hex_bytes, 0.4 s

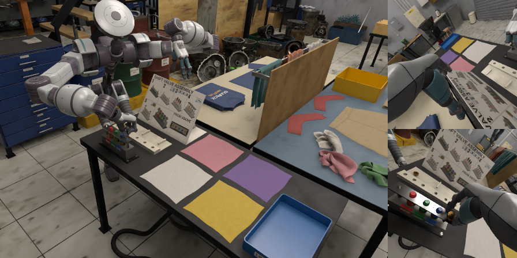R -290 808 1180, 0 100 0, 65 0 76, 0, tips 4 45 154, 40 73 156, 9 55 88. L -50 597 1547, 0 100 0, -54 0 84, 119, tips 22 14 152, 30 -130 154, 6 -130 154. Base. Camera 941, 3 53 85, 100 -5 0

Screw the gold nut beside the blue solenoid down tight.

800800800800800800FF98417E88067DD8137FC800800800800800800800800800000800800800800800800800800800800800800
